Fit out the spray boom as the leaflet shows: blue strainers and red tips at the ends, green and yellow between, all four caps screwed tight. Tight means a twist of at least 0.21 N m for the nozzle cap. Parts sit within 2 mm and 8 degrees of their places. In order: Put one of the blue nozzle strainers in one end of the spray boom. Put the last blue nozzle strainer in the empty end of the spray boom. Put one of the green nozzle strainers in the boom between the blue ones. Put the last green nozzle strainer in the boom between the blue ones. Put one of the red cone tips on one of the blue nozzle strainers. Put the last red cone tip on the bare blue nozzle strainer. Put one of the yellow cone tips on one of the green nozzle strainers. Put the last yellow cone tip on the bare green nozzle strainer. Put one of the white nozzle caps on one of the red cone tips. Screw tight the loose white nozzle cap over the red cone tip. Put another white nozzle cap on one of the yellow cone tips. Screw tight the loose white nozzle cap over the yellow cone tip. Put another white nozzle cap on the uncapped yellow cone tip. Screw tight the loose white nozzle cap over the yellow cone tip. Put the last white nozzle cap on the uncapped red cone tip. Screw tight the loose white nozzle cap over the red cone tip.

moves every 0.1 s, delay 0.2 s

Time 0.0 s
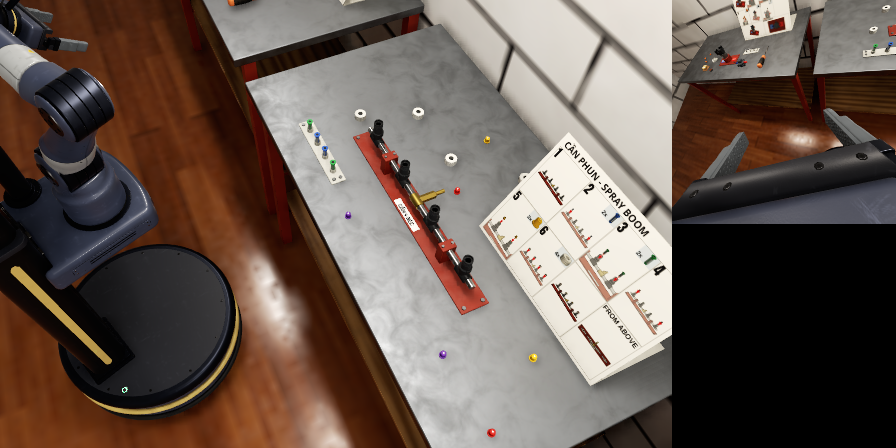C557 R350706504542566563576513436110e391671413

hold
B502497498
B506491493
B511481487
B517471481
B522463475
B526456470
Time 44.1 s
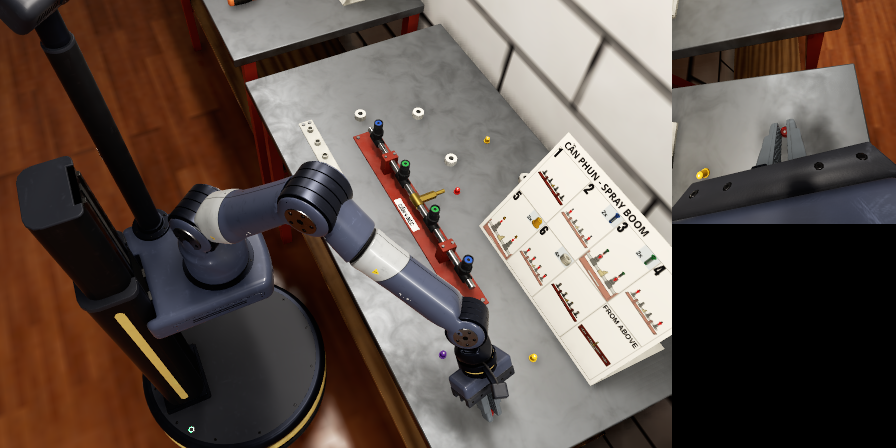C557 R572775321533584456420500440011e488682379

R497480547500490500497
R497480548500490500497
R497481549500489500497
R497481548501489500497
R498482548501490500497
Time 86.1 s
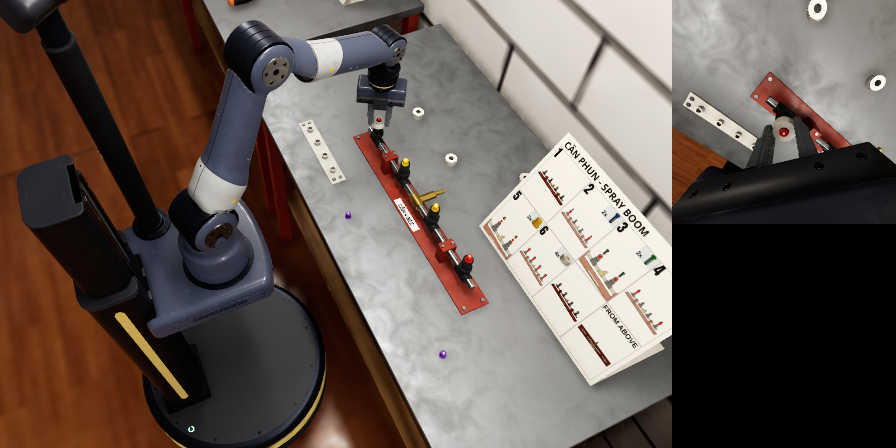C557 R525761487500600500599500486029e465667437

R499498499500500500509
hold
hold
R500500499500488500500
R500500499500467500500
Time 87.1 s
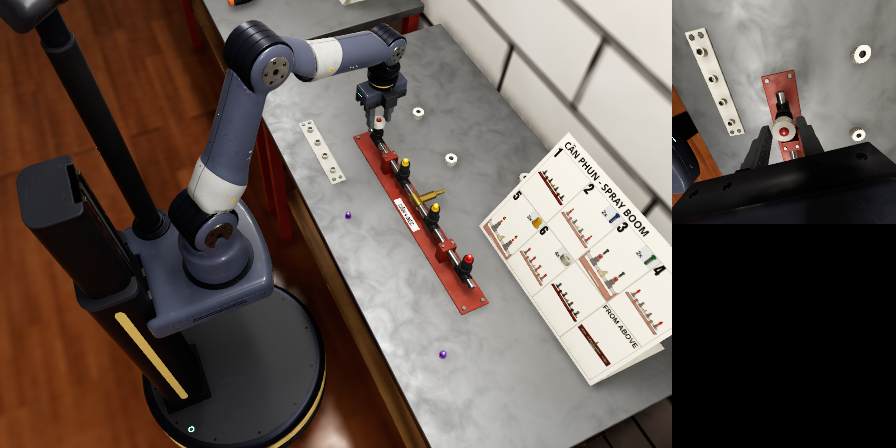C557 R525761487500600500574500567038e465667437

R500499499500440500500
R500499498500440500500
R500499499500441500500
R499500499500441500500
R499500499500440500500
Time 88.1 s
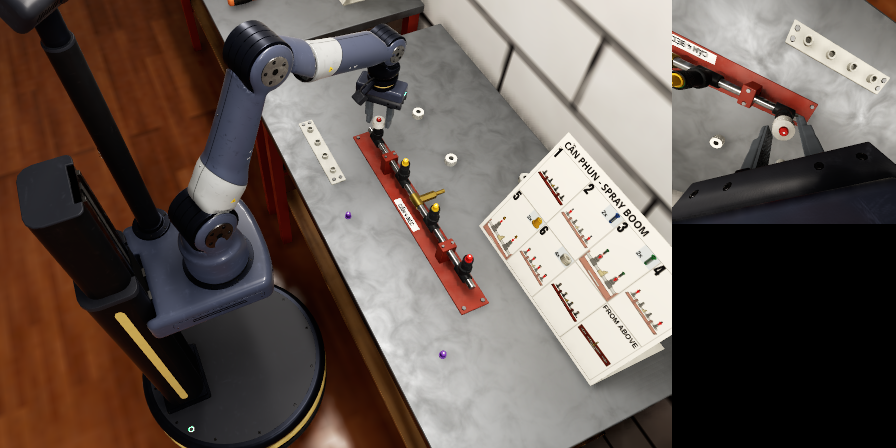C557 R525761487501600500401501517038e465667437

R500500499500440500500
R500500499500441500500
R499499499500440500500
R499499499500442500500
R499499499500444500500
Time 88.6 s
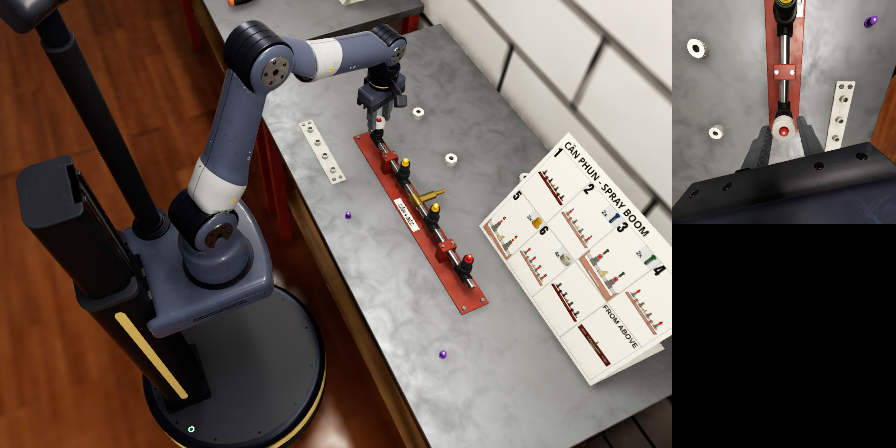C557 R525761487500600500451500413038e465667437

R500500499500458500500
R500500499500479499500
hold
hold
hold
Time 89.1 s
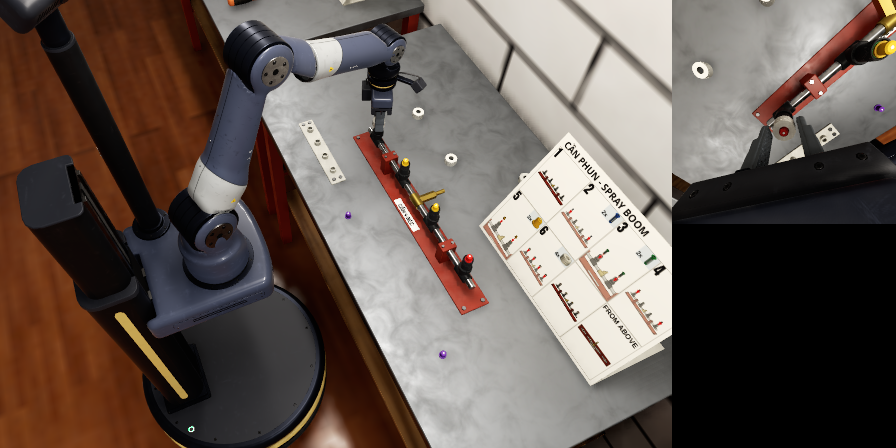C557 R525761487501600500498500400038e465667437

R500499499500500500480
hold
hold
hold
R499499499501512500500
R499499499501533500500
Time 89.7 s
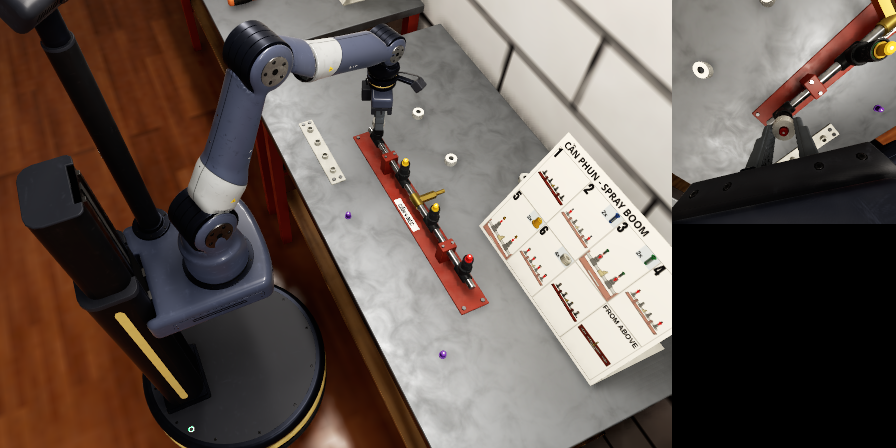C557 R525761487501600500498500400029e465667437

R499499499500549500500
R499499499500557501500
R499499499501559500500
R499499499500560500500
R499499499500560500500
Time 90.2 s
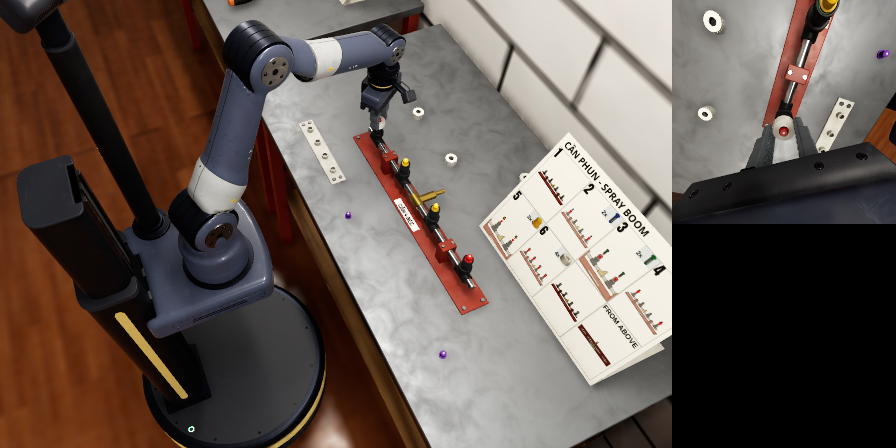C557 R525761487501600500430500429029e465667437

R499499499501560500500
R499499499501561500500
R499499499500560500500
R499499499500560500500
R499499499500560500500
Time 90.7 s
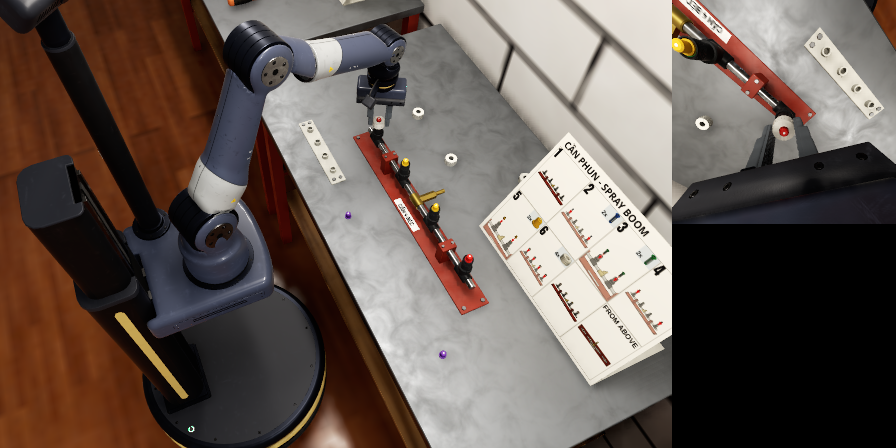C557 R525761487501600500410501543029e465667437

R499499499500559500500
R499499499501560500500
R499499499501560500500
R499499499500560500500
R499499499500560500500
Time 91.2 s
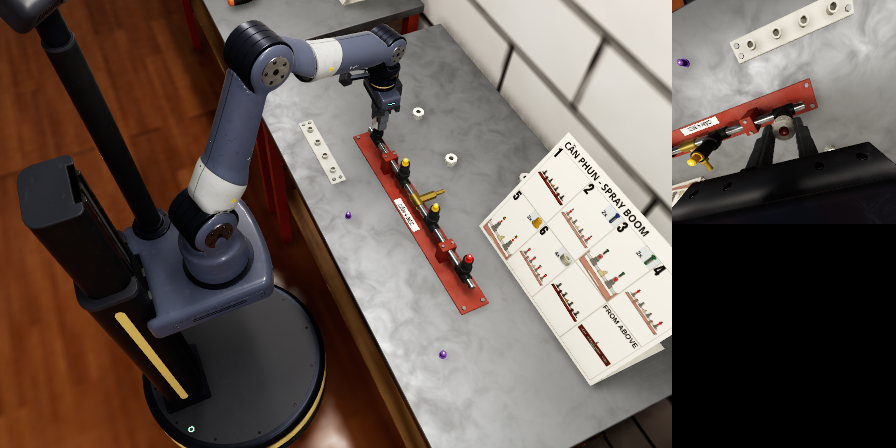C557 R525761487501600500488500599029e465667437

R499499499501560500500
R499499500501561500500
R499499500501560500500
R499499500501559500500
R499499500501555500500
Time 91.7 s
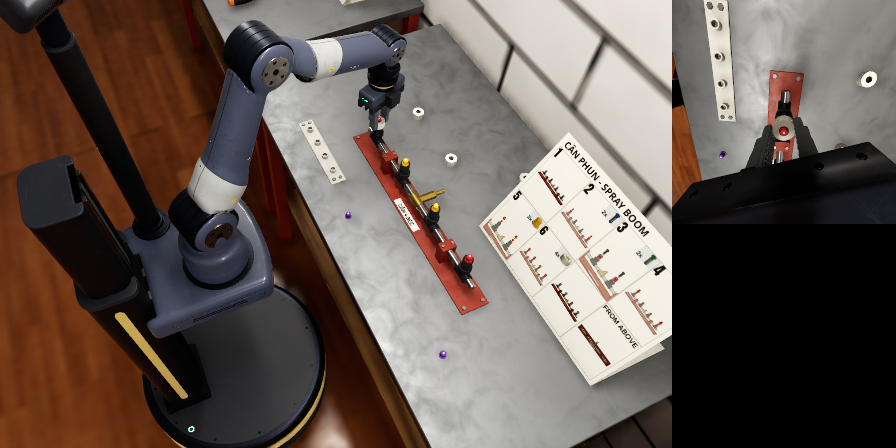C557 R525761487500600500584500554029e465667437

R499499500500543500500
R499499500500521500500
hold
hold
R499499500501500500515
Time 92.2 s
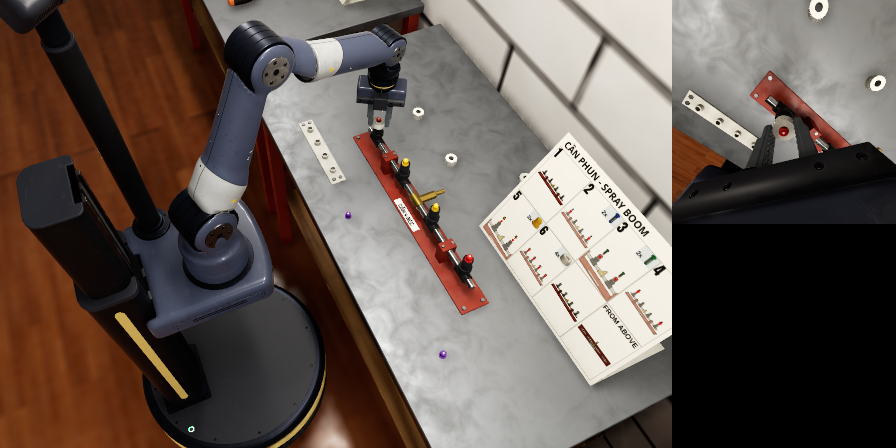C557 R525761487500600500599500486029e465667437

R499499500501500500509
hold
hold
R500499499500496500500
R500499499500478500500
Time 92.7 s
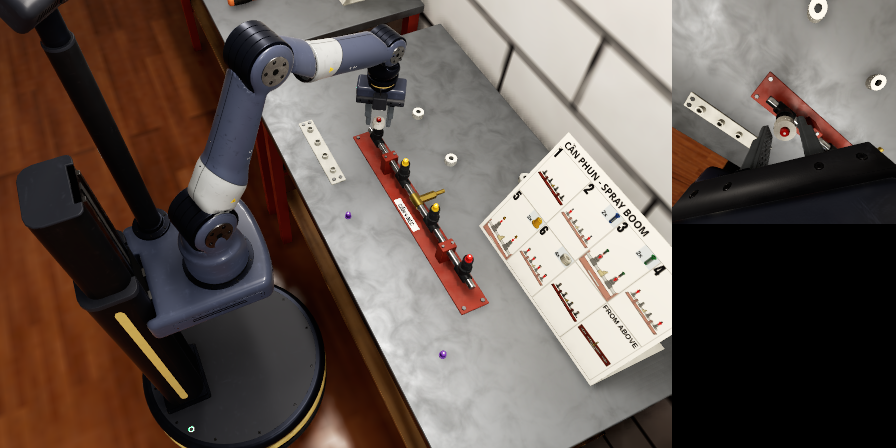C557 R525761487500600500599500486038e465667437

R500500499500458499500
R500500499500446499500
R499499499500442500500
R499499499500440500500
R500499499500441500500
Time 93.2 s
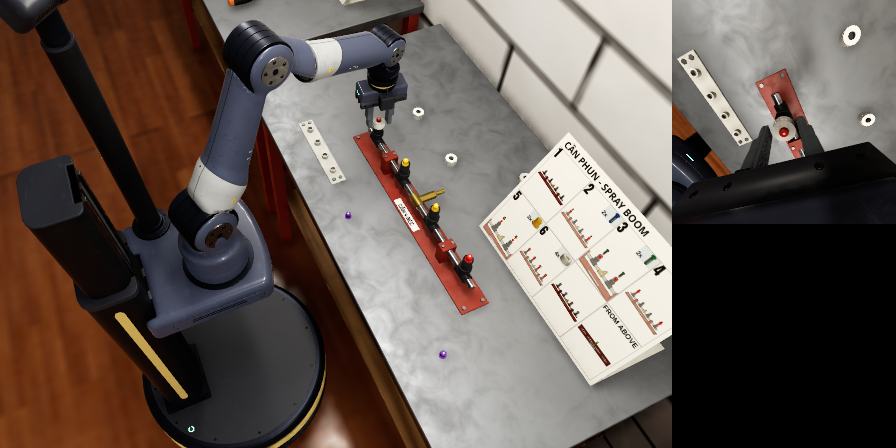C557 R525761487501600500587499549038e465667437

R500499499500441500500
R500499499500440500500
R499500499500439500500
R499500499500440500500
R499499499500440500500
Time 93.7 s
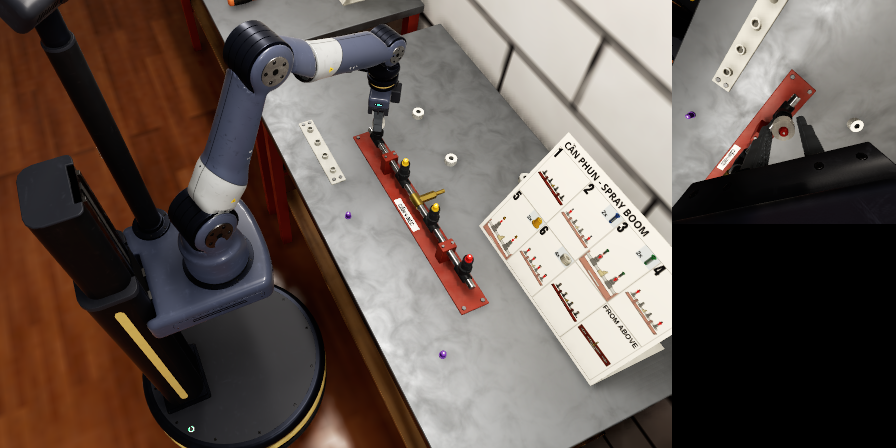C557 R525761487501600500483500599038e465667437

R500499499500439500500
R500499499500439500500
R500500499500441500500
R500499499500441499500
R499499499500440499500
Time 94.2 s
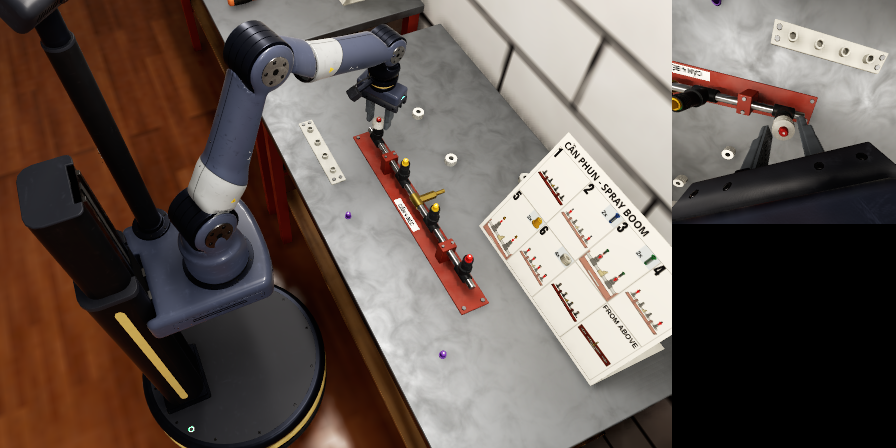C557 R525761487500600500408500538038e465667437

R499499499500441500500
R500500499500440500500
R500500499500441500500
R499499499500440500500
R499499499500443500500
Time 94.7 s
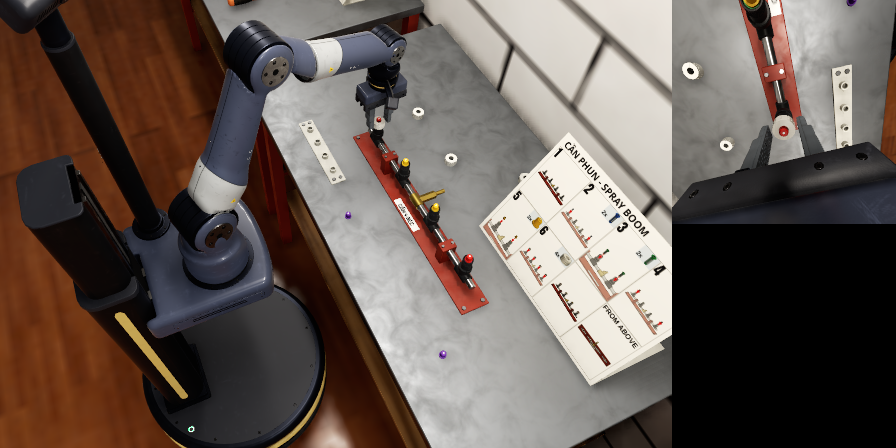C557 R525761487500600500433500426038e465667437

R500499499500450500500
R500499499500469500500
hold
hold
hold
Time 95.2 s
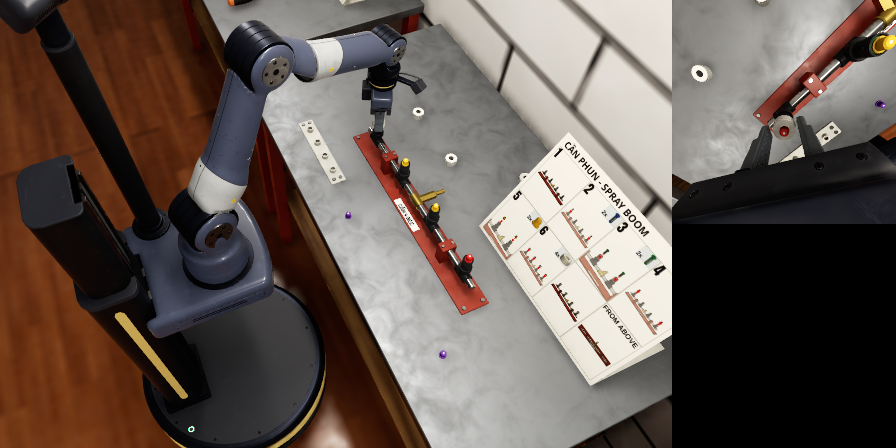C557 R525761487500600500497500400038e465667437

R499500499500500499479
hold
R500499499
hold
R500499499501512500500
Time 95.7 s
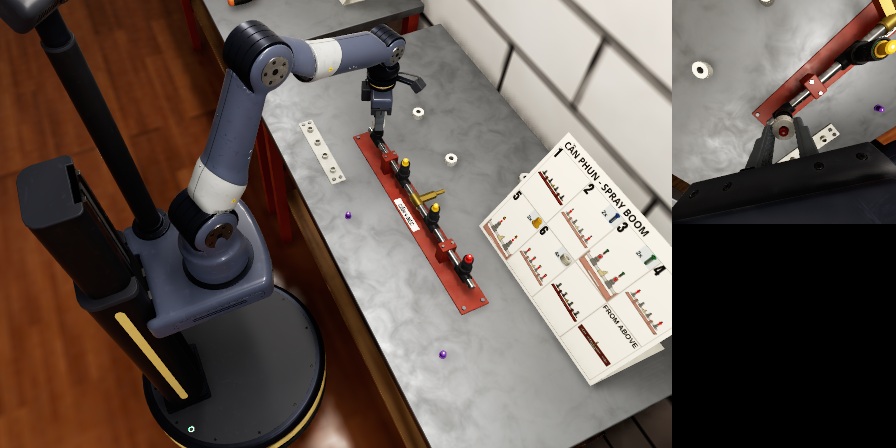C557 R525761487501600500498500400029e465667437

R500499499501533500500
R500499499500549500500
R500499499500557500500
R500499499501560500500
R500499499501560500500
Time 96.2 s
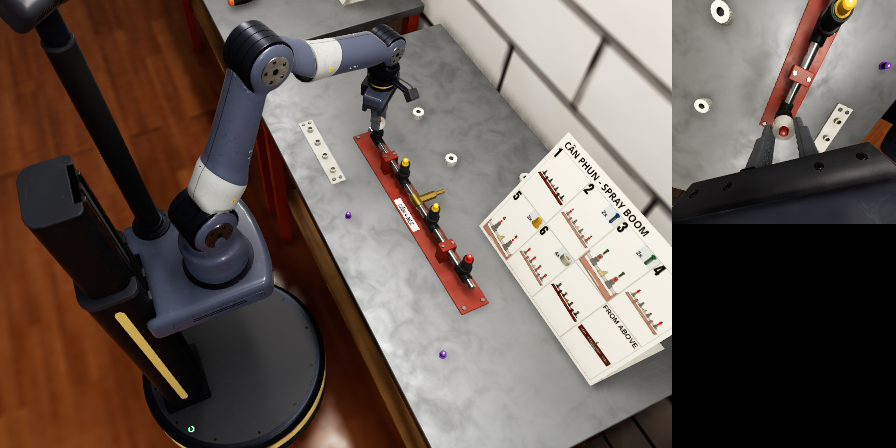C557 R525761487501600500438500421029e465667437

R500499499500559500500
R499499499500560500500
R499499499500559500500
R499499499500561500500
R499499499500560500500
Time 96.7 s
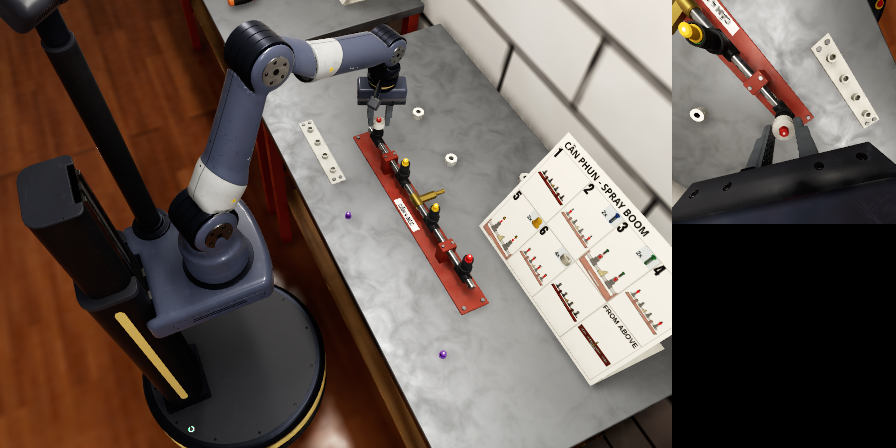C557 R525761487500600500405500532029e465667437

R499499499500560500500
R499499499500559500500
R499499499500560500500
R499499499500561500500
R499499499500560500500
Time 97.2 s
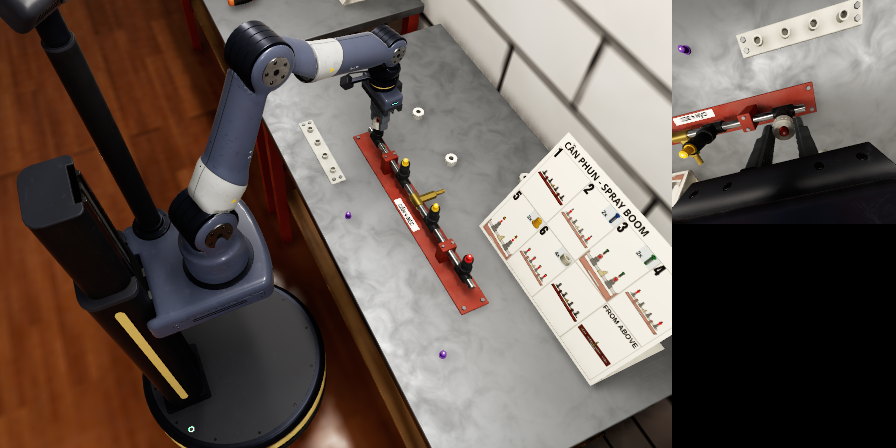C557 R525761487500600500476500597029e465667437

R499499499500559500500
R499499499500560500500
R499499500500560500500
R499499500500560500500
R499499500500558500500
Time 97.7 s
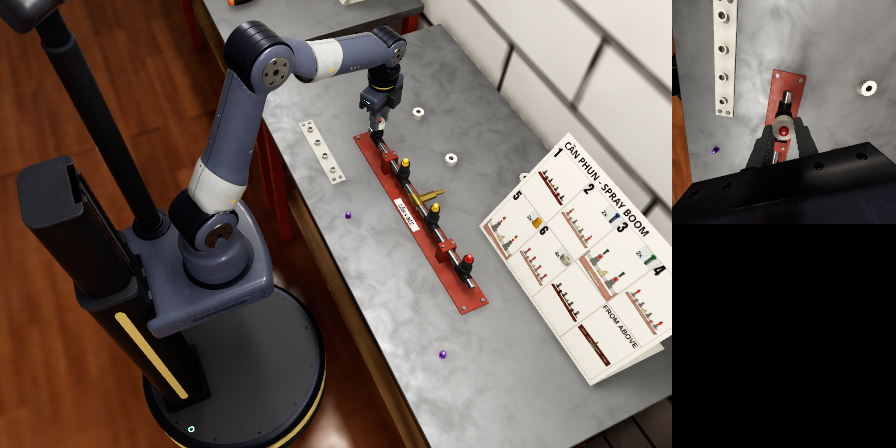C557 R525761487501600500584499555029e465667437

R499499500500556500500
R499499500500542500500
R499499500500521500500
hold
hold
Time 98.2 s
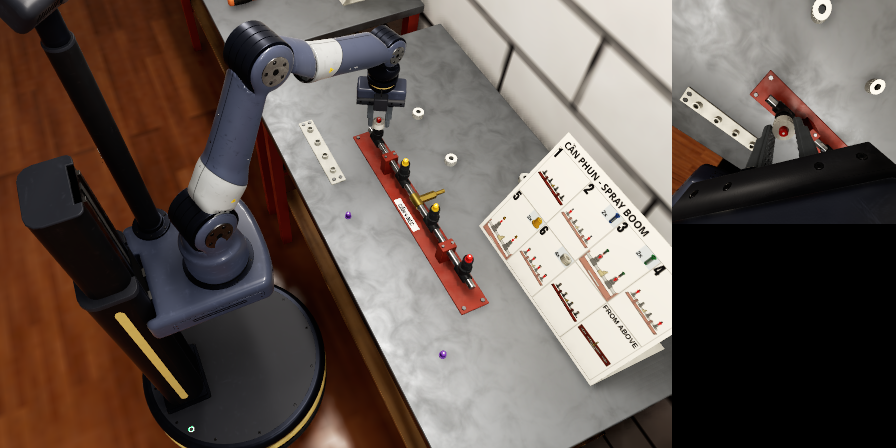C557 R525761487501600500599499486029e465667437

R499499500500499500514
R499499500500499500509
hold
R500499499
R500499499501496500500
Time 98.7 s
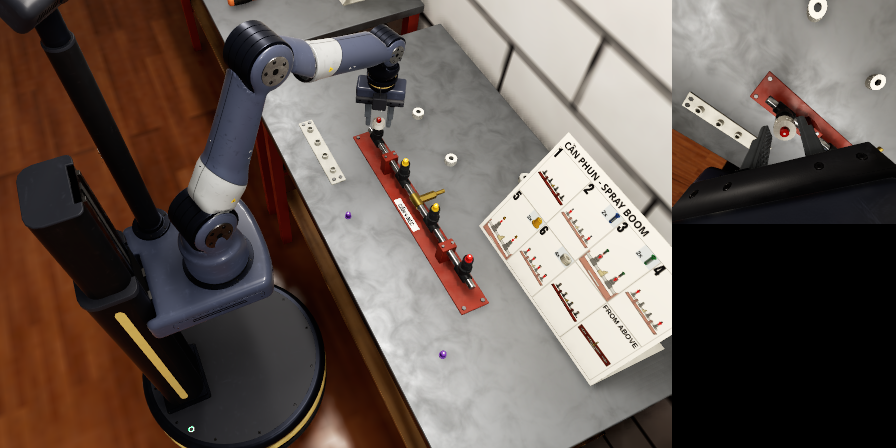C557 R525761487501600500599499486038e465667437

R500499499501478500500
R500499499500458500500
R500499499500447500500
R499500499500441500500
R499500499500441500500
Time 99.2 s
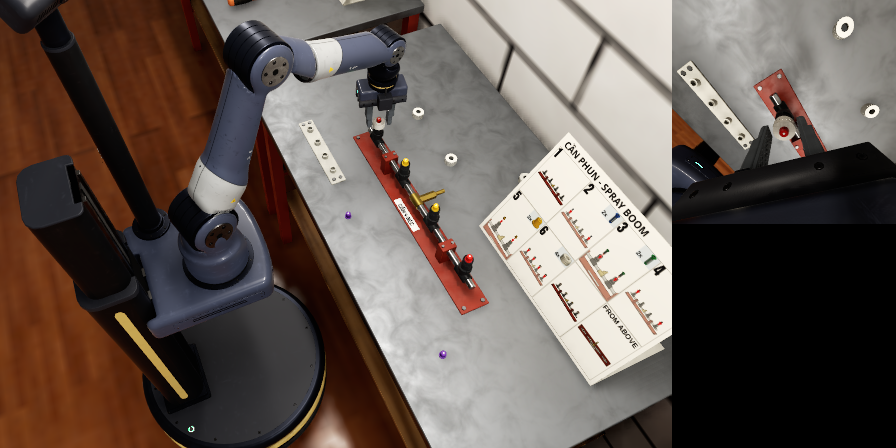C557 R525761487501600501588499548038e465667437

R499499499500440500500
R500499499500440500500
R500499499500439500500
R500500499500439500500
R499500499500440500500
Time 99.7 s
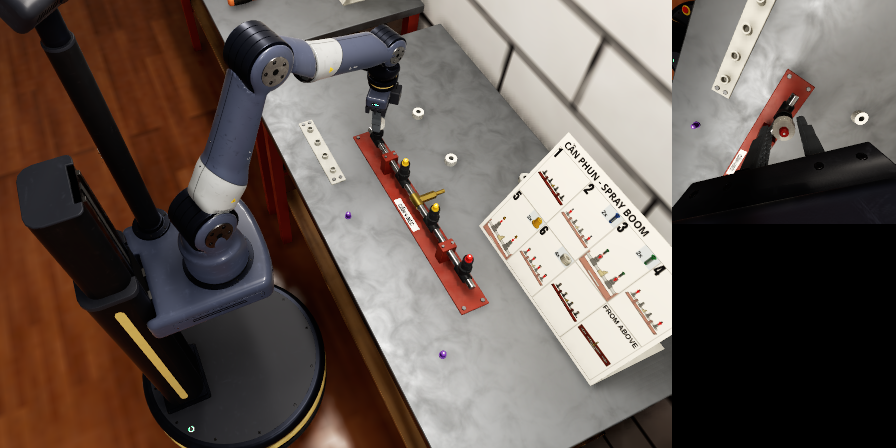C557 R525761487500600500506500600038e465667437

R499499499500440500500
R500499499500439500500
R500499499500439499500
R500500499500439499500
R499499499500440500500
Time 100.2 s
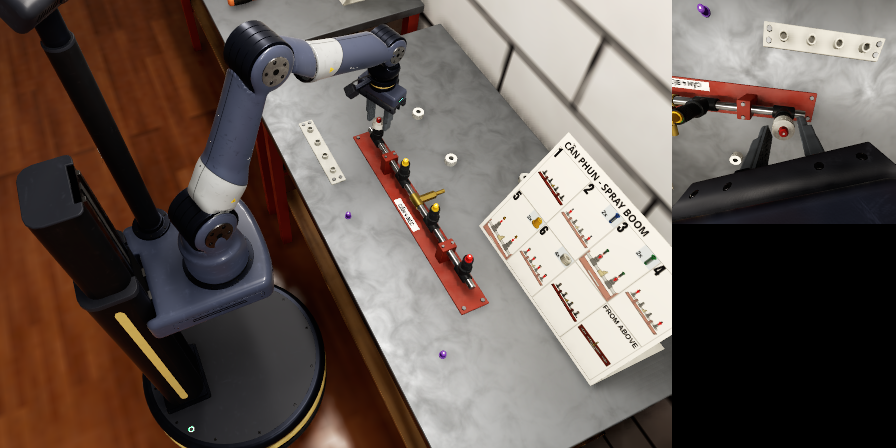C557 R525761487501600500413500548038e465667437

R499499499500441500500
R500499499500440500500
R500499499500441500500
R500500499500440500500
R499500499500440500500
